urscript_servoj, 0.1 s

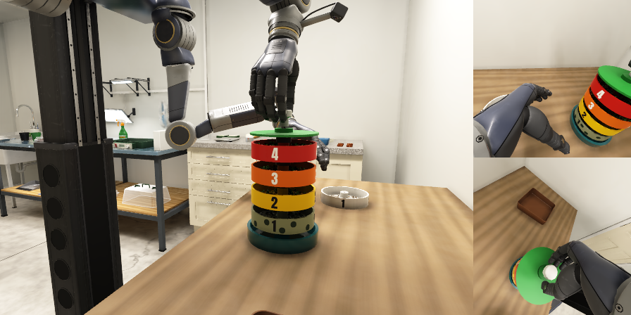R joints -3 101 -106 69 99 -103 165, 473 2 265, 2 22 -98, -9 -97 -22, 39, tips 15 20 124, 21 74 126, 4 73 126, -12 74 122, -28 76 110. L joints 1 7 24 96 49 -80 -9, 474 172 140, 0 -71 -71, -100 0 0, 96, tips 15 12 123, 21 -106 124, 4 -106 125, -13 -107 122, -28 -104 102. Torso joints 724. Base. Camera 605 -563 268, -38 91 -16, 92 38 -1
servoj([-0.0539, 1.7569, -1.8510, 1.2077, 1.7347, -1.7909, 2.8719]) # right
rq_move(152) # right
set_thumb([0.015, 0.020, 0.124]) # right
set_index([0.021, 0.074, 0.126]) # right
set_middle([0.004, 0.073, 0.126]) # right
set_ring([-0.012, 0.074, 0.122]) # right
set_little([-0.028, 0.076, 0.110]) # right
servoj([0.0207, 0.1149, 0.4175, 1.6771, 0.8521, -1.3918, -0.1567]) # left
rq_move(0) # left
set_thumb([0.015, 0.012, 0.123]) # left
set_index([0.021, -0.106, 0.124]) # left
set_middle([0.004, -0.106, 0.125]) # left
set_ring([-0.013, -0.107, 0.122]) # left
set_little([-0.028, -0.104, 0.102]) # left
set_torso([0.724])
set_base([0.000, 0.000, 0.0000])

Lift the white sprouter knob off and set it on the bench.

servoj([-0.0613, 1.7680, -1.8664, 1.1922, 1.7629, -1.7875, 2.9030]) # right
set_index([0.021, 0.073, 0.126]) # right
set_ring([-0.012, 0.073, 0.122]) # right
set_little([-0.028, 0.077, 0.109]) # right
servoj([0.0208, 0.1155, 0.4175, 1.6789, 0.8516, -1.3932, -0.1550]) # left
set_base([0.000, 0.000, -0.0002])
